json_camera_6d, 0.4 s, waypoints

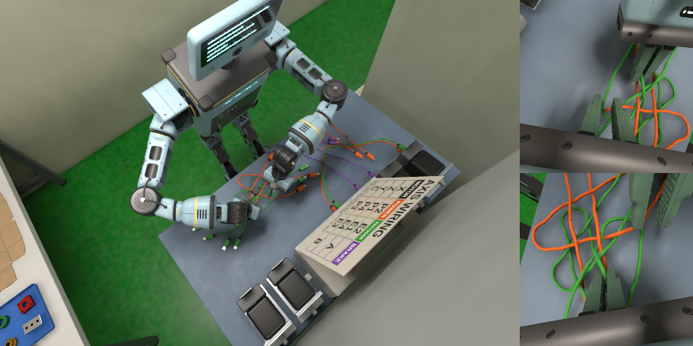R -28 137 1210, 26 -1 97, 90 37 -24, 5. L 50 96 1181, -21 73 65, -82 -49 30, 16. Base. Camera 1198, -7 -43 -90
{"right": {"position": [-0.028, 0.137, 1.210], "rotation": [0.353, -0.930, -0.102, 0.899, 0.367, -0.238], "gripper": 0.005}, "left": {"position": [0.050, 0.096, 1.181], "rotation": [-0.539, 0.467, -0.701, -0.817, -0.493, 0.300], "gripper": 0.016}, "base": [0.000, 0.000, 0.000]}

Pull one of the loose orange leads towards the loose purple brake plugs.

{"right": {"position": [-0.028, 0.137, 1.210], "rotation": [0.353, -0.930, -0.104, 0.899, 0.368, -0.237], "gripper": 0.000}, "left": {"position": [0.045, 0.130, 1.224], "rotation": [-0.569, 0.447, -0.690, -0.792, -0.524, 0.313], "gripper": 0.016}, "base": [0.000, 0.000, 0.000]}
